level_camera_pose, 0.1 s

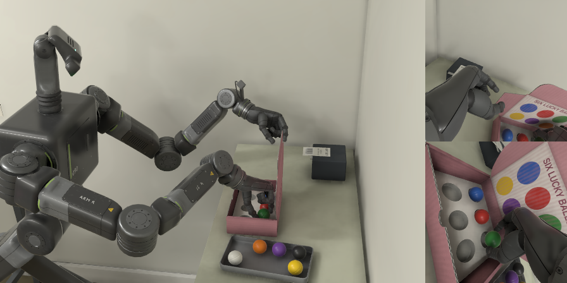R 105 879 1234, 24 95 -22, 86 -10 51, 21, tips 15 21 124, 15 69 125, 7 45 63, -10 43 56, -22 42 51. L 169 751 1447, 22 50 -84, -97 0 -25, 12, tips 15 -28 124, 15 -66 126, 7 -43 74, -10 -40 66, -21 -39 59. Base. Camera 1727, -2 46 89, 100 5 0
R526720558524595478586490551021t500500500i500500500m500500500r500500500l500500500 L542688612522550416403500475012t500500500i500500500m500500500r500500500l500500500 B500500500

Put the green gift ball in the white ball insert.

R526721558524595478586490551006t501511498i501492498r500499500 Lt500501501m500500499
